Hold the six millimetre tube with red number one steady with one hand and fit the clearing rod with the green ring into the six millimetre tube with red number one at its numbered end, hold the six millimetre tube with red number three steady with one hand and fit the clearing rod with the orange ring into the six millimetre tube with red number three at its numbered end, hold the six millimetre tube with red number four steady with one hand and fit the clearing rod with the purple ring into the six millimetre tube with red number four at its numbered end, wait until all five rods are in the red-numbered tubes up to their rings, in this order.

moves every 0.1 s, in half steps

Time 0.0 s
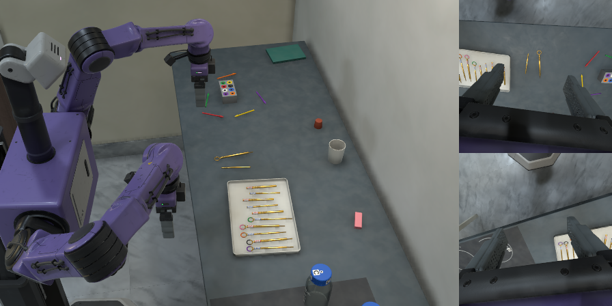C543 R460782487500600500498500600094e437709408 L477765598500600500498500600094e414690545

hold
L501500498
R501500503 L503500497
R504500506505502498500 L511500487
R508500512510504495460 L521502474500500500460
R514502520515508493460 L534510455500500500460e501500503
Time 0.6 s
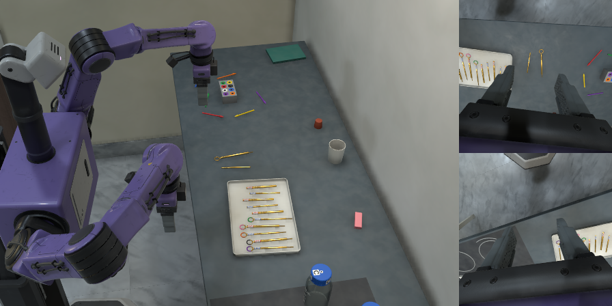C543 R461783489502600504499496600054e438710408 L479766595500600500498500600054e415690544

R519504529521512489461 L547520439500500500460e503496514
R525510537529516485500 L557534429500500500463e507496526
R528516545534518483500 L561548425e519502529
R532522546537518482500 L561560425e532512518
R532526544537518482500 L561566425e539516515
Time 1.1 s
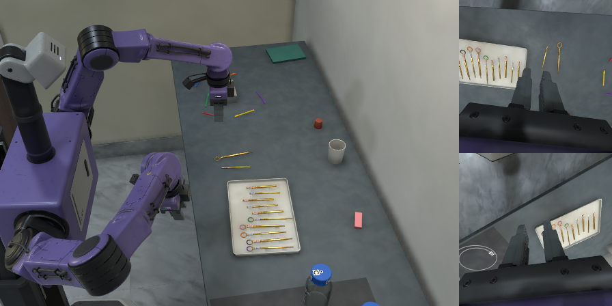C543 R467786498515596525510473596026e439714404 L492775579499600500498499600017e418691548

R531530542539520481500 L558572426e546520515
R531532542539520481500 L558574426e551526513
R529532543539520481500 L557576428e553532512
R531532544539518481500 L557576428e556540504
R529532541539518481500 L557576429e558546498
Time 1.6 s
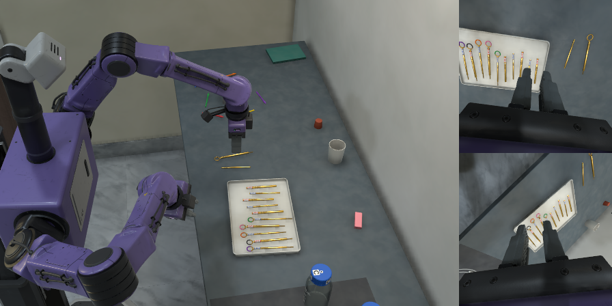C543 R473792506532583546517447583026e442721402 L503790564499600500498500600017e430697551

R529534541537518480500 L557574428e558550498
R529532541537520482500 L557574428
R529532541539520483500 L557574428499498497500e560564495
R530530539539520481500 L557576429e559570492
R528530538540520479500 L556576431e557576491
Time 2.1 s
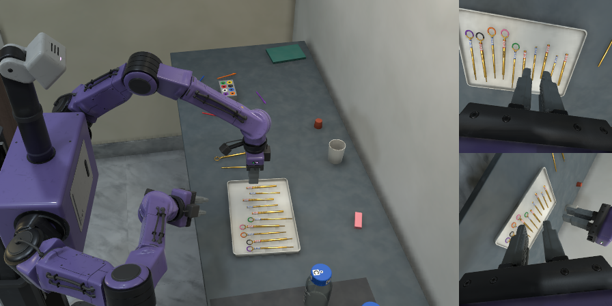C543 R480800515550562561519424562026e450736404 L516807548500600500497500600017e443711549

R528528538540520479500 L549576437e552578494
R529530537539520481500 L544576446e545580494
R530530535539520481500 L533572459
R528530534537520480500 L524566471
R525530531537520480500e500616528 L513556482
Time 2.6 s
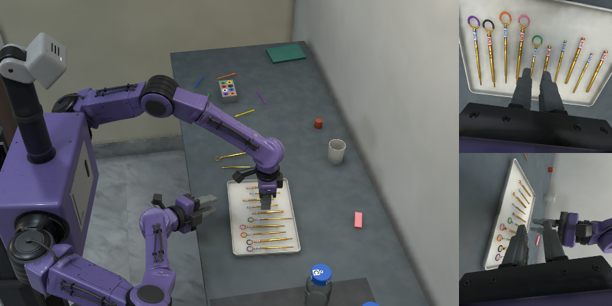C543 R487807524568532566513406532026e455760408 L526825535500600500497500600017e453728548

R521528525540520479500e492612527 L507546492
R517530517537518480500e485604529 L503532499
R513528511535518481500 L500518500500500500500
R508526507529514485500 L500508500
R502520501521512489500
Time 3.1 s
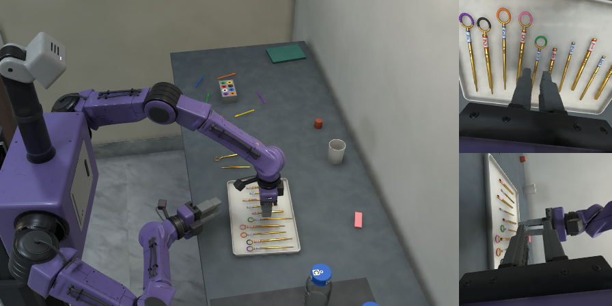C543 R491813528579505561503400505026e453782415 L526830535500600500497500600017e455733547

R500514500514506492500
R499508497508504495500
R500504500
hold
hold
hold
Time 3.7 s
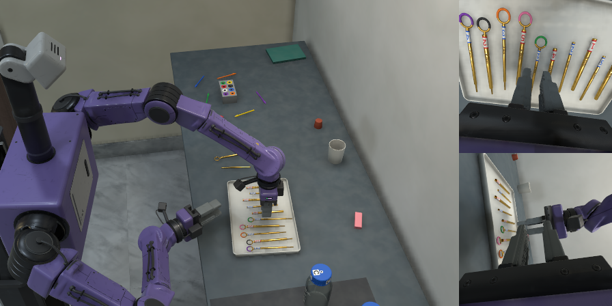C543 R491815528581500559500400500026e452786416 L526830535500600500497500600017e455733547

L504510501
L506522500
L510536502
L513542500
L510534502
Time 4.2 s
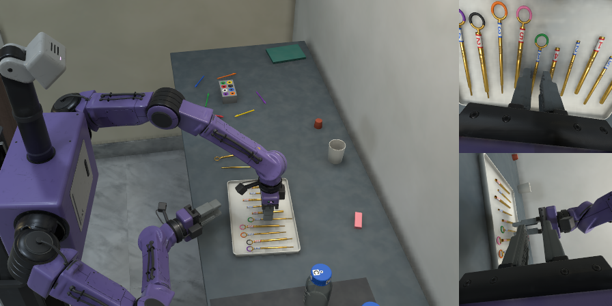C543 R491815528581500559500400500026e452786416 L528836535500600500497500600017e457739547

L506522500
hold
hold
hold
L500500500500500500483
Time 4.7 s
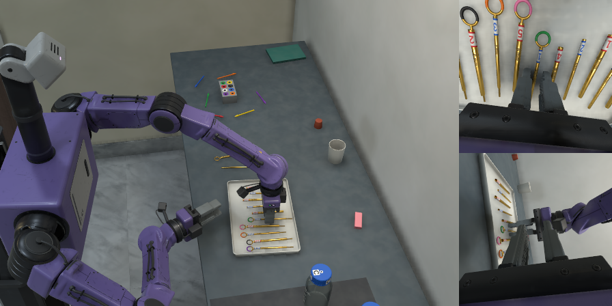C543 R491815528581500559500400500026e452786416 L529838535500600500497500600017e457741547

hold
hold
hold
L498498499
L498490499
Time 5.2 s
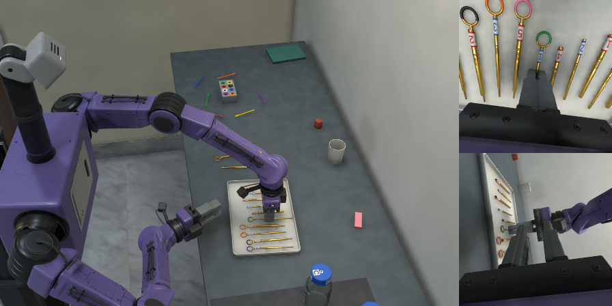C543 R491815528581500559500400500026e452786416 L529839535500600500497500600004e457741547

L498476499
L498454499500498500500
L493434502500494500500
L481422506500484500500
L464420510500472500500
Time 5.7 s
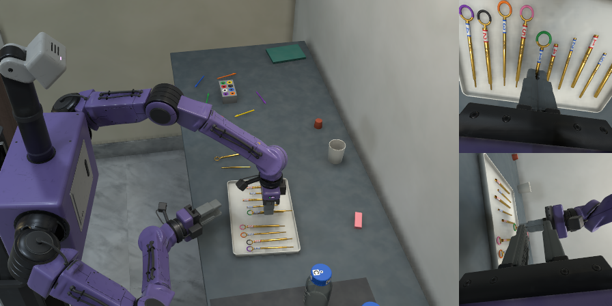C543 R491815528581500559500400500026e452786416 L528828535500600500493500600004e455732547

L451424511500462500500e462410505
L444432513499456502500e459414508
L441454514499454502500e463430514
L443476515499454502500e467444509
L444494513501454503500e470458501
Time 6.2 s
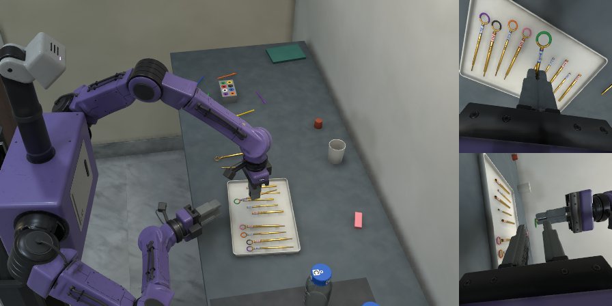C543 R490815528581500559500400500026e452786416 L516815538501600500461501592004e446714549

L448498513501456503500
L460500510499468502500
L474500507500480500500
L488500504500490500500e494492504
hold
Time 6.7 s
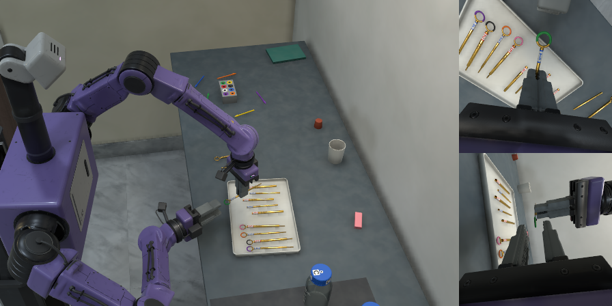C543 R491815528581500559500400500026e452786416 L508815540500600500441500581004e441709548

hold
hold
R509500505
R518500513
R532500523
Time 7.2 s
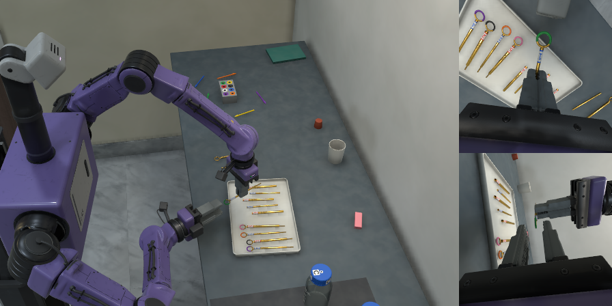C543 R491815528581500559500400500026e452786417 L508815540500600500441500581004e442709548

R535500526
R530500522
R518500513
hold
hold
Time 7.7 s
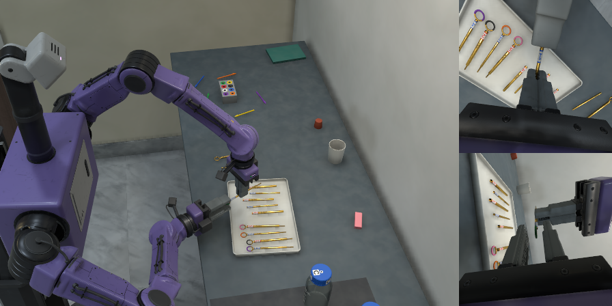C543 R498815533581500559500400500026e454785422 L508815540500600500441500581004e442709548

hold
R500500500500500500475
hold
hold
hold
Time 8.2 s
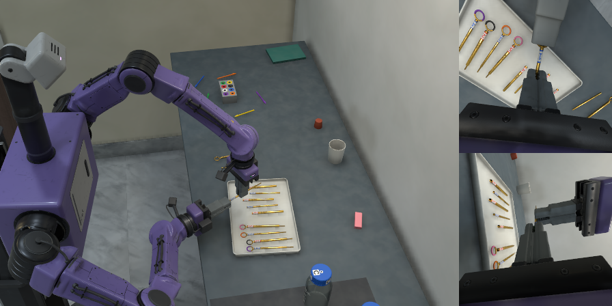C543 R498815533581500559500400500003e454785422 L508815540500600500441500581004e442709548

R495500496
R486500491
R468500477
R445500460e483508461
R428500447e475510448
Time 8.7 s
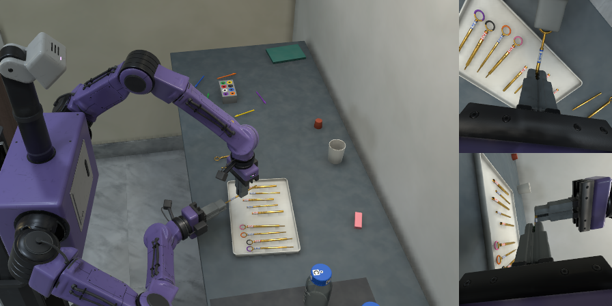C543 R494815530581500559500400500003e453785418 L508815540500600500441500581004e442709548

R419498442e471512442
R417498441e469510446
R419500442e467510447
R431500450e468508454
R448500463
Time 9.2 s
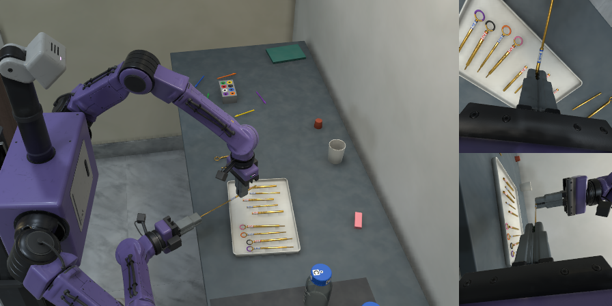C543 R475815516580500559500400500003e446787406 L508815540500600500441500581004e442709548

R470498478
hold
R496500499
hold
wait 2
L503500497500504500500
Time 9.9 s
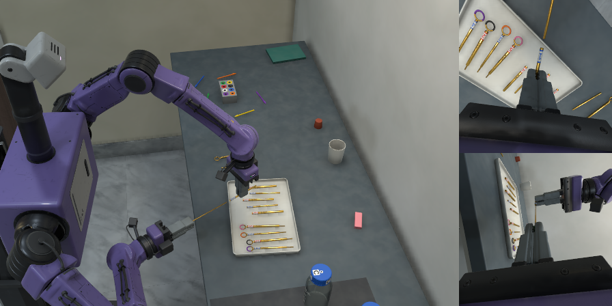C543 R471815513581500559500400500003e444788403 L508815540500600500441500581004e442709548

L512500496500510500500
L526500493500522500500
L542500490500534500500
L552500487500542500500
L556502487500546500500
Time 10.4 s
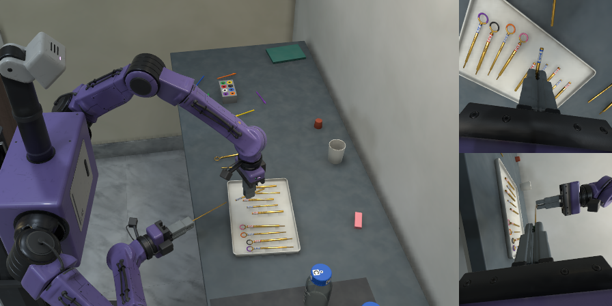C543 R471815513581500559500400500003e444788403 L514815539500600500457500590004e446713550

L557512485500546500500
L556526487500546500500
L554548488499542497500
L549568489499538497500
L533580491499528497500
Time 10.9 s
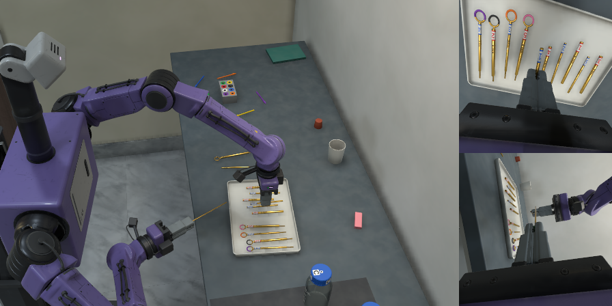C543 R471815513581500559500400500003e444788403 L526822536499600500490500599004e454728552

L519582494501516498500
L508574497501506498500
L501562498
L499540497
L498522499500500500513
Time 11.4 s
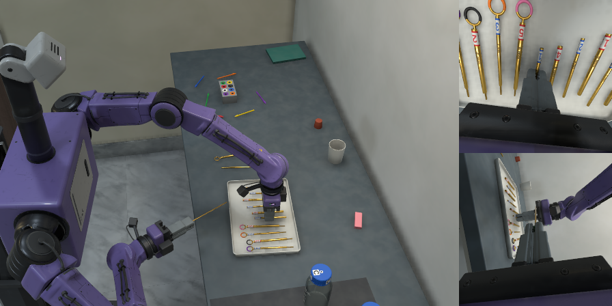C543 R471815513581500559500400500003e444788403 L529838535500600500497500600004e458741551

hold
hold
hold
L500498500
L500488500
L499476504
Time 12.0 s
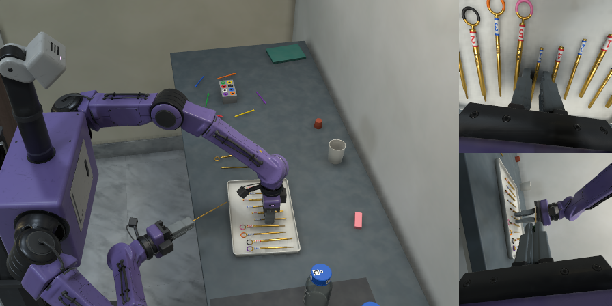C543 R471815513581500559500400500003e444788403 L529838535500600500497500600017e458741551

L488464519
L478460541
L461472569500498500500
L450486588
L450496588
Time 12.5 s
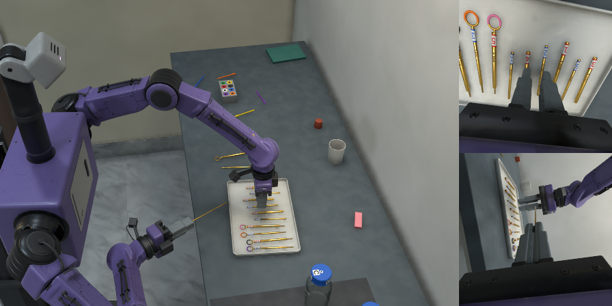C543 R471815513581500559500400500003e444788403 L522832547500600500496500600017e455729557

L458498572500498500500
L476500542
L488500519
hold
hold
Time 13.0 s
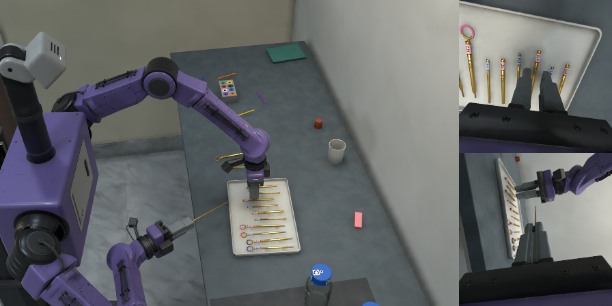C543 R471815513581500559500400500003e444788403 L518832555500600500495500600017e453723562

hold
L504510500
L506520500
L511532500
L515534501
L513528500
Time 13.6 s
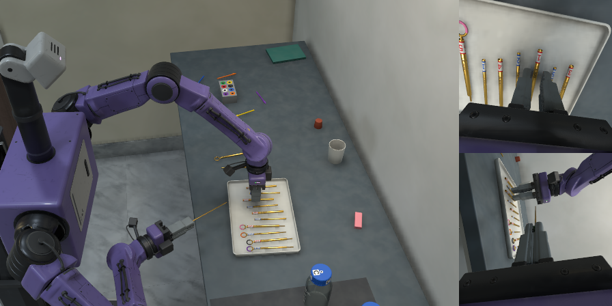C543 R471815513581500559500400500003e444788403 L519836555500600500495500600017e455728562

L508518501500500500500
hold
hold
hold
L498500499500500500483
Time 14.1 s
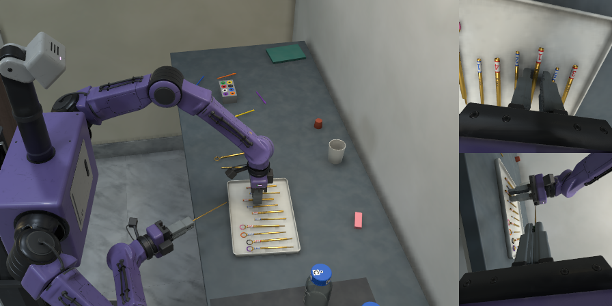C543 R471815513581500559500400500003e444788403 L520839555500600500495500600017e456730562

hold
hold
L500500500
L500494500
L500486500
L500466500
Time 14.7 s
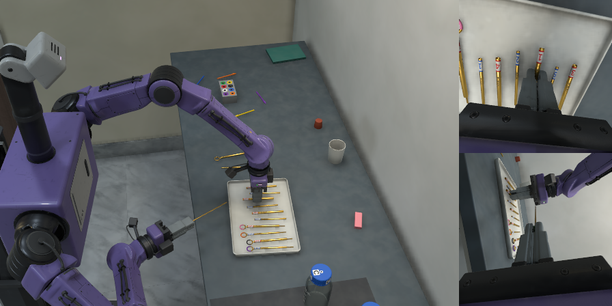C543 R471815513581500559500400500003e444788403 L520837555500600500495500600006e456729562

L499446497500498500500
L493430491500490500500
L484422481500478500500
L475424471499468502500
L468426465499460502500
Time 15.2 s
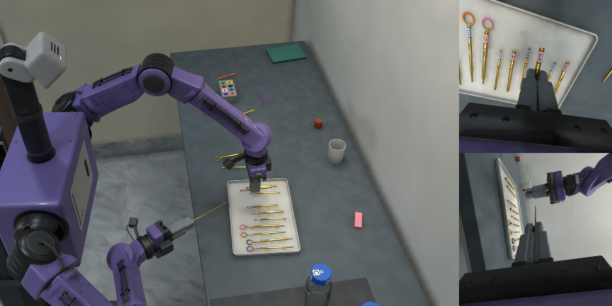C543 R471815513581500559500400500003e444788403 L517822551500600500481500598006e450719559

L466442459499456502500
L466464459500454500500
L466484459500454500500
L467496462499456502500
L472498466499462502500
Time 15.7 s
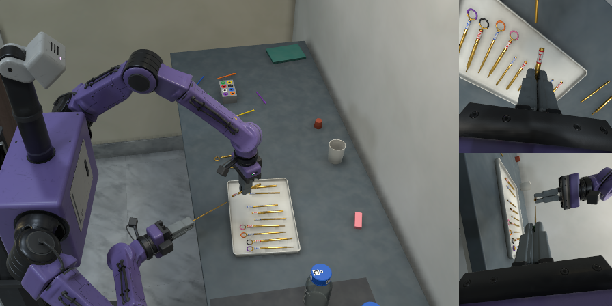C543 R471815513581500559500400500003e444788403 L510815543500600500449500586006e443710551

L479500475500474500500
L488500487500486500500
hold
hold
L500500500
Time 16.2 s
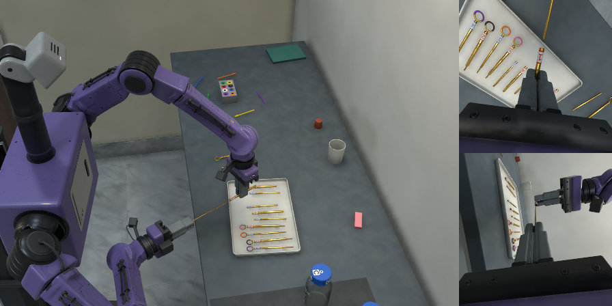C543 R471815513581500559500400500003e444788403 L508815540500600500441500581006e442709548

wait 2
R502498501
R505498504
R510498508
R515498512
R522498517
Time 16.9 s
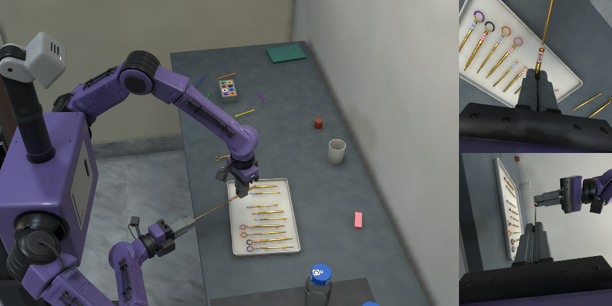C543 R473814515581499559500400500003e444788404 L508815540500600500441500581006e442709548

R529500524
R549502535
R568500551
R583498559e531492554
R586500562e528494556
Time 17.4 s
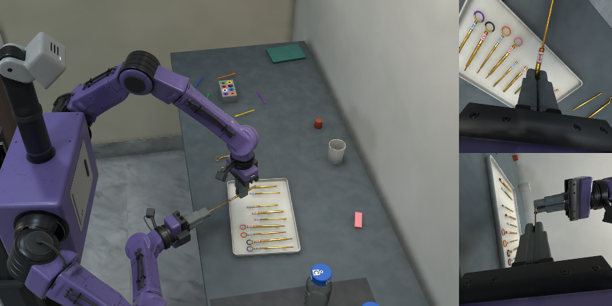C543 R485814523581499559499400499003e450786413 L508815540500600500441500581006e442709548

R577500557
R565500548
R542500531
R522498515
hold
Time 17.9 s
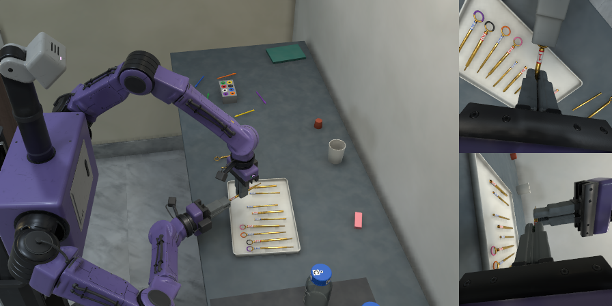C543 R498814533581500559500400500003e454785422 L508815540500600500441500581006e442709548

hold
hold
hold
R500502500500500500524
hold
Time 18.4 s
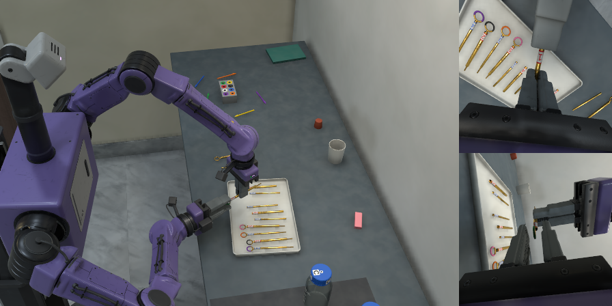C543 R498814533581500559500400500023e454785422 L508815540500600500441500581006e442709548

hold
hold
R495500496 L502502501497502503500
R485500490 L501506503491506512500
R475500482 L507510509487514518500
R468500477 L512512519485524524500
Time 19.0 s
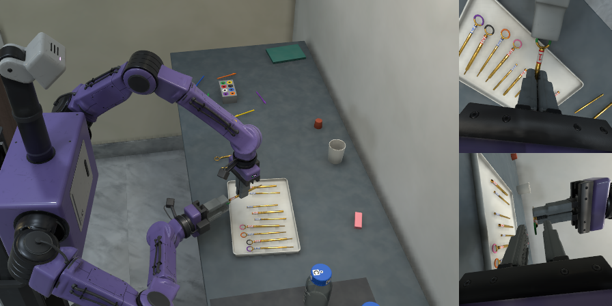C543 R495815531581500559500400500027e453785420 L508816540494600496444500583006e444711552

R470500478 L520510531488534519500
R475502480 L528506538494540511500
R485500488 L531508542499544504500
L533516542500546500500
R498498499 L531534542500546500500
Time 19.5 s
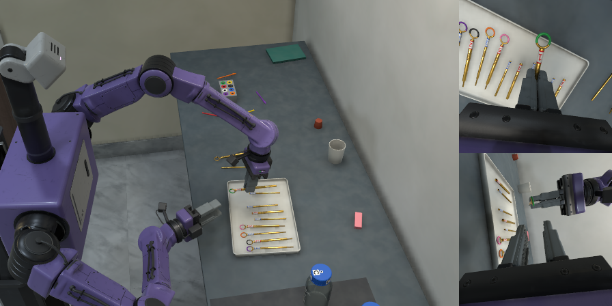C543 R491815527581500559500400500027e452785416 L514818549483598495472500596006e452721560

L532552540501542498500
L527566531502534494500
L520572520503520486500
L514570509502510477500
L507562503502502471500
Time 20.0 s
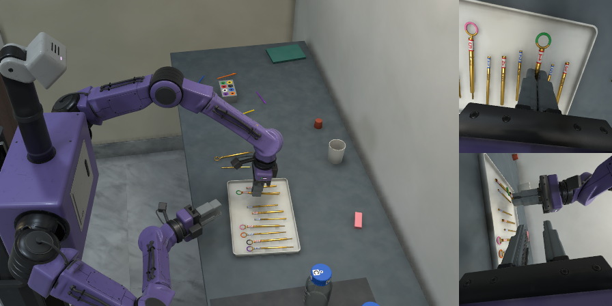C543 R491815528581500559500400500027e452785417 L519831555486599499494500600006e456731562

L506544500501500475500
L504524500502500484500
L503510499500500494511
hold
hold
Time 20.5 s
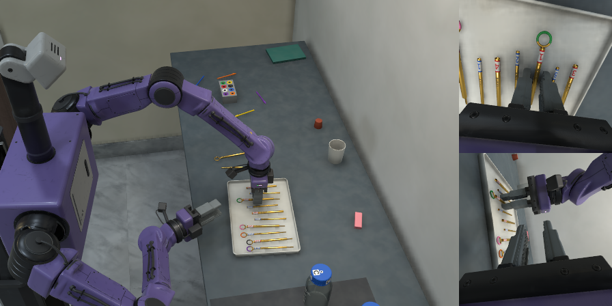C543 R491815528581500559500400500027e452785417 L520838555500600500495500600017e456730561

hold
L500492500
L500480500
L500468489
L499462470
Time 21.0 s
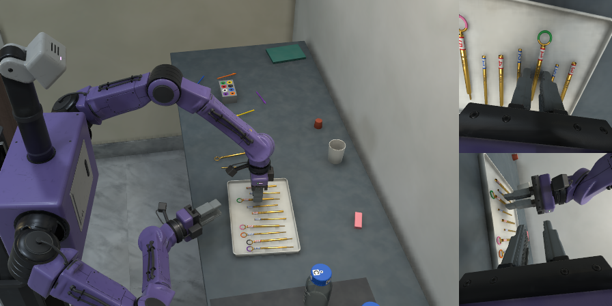C543 R491815528581500559500400500027e452785417 L521835554500600500495500600017e455729561

L498468437500498500500
L500480404
L502494377500496500500
L500500365500496500500
L498500380
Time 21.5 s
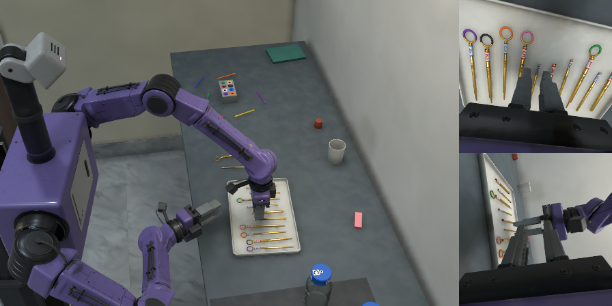C543 R491815528581500559500400500027e452785417 L521832531500600500493500600017e454728550

L499500406500498500500e499522463
L500500442e503518486
L502500473
L501500492
hold
hold
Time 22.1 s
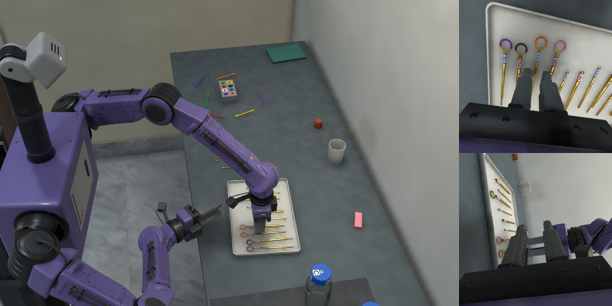C543 R491815528581500559500400500027e452785417 L520832520500600500492500600017e454732545

L502508501
L506518500
L510532502
L513536500
L510530502
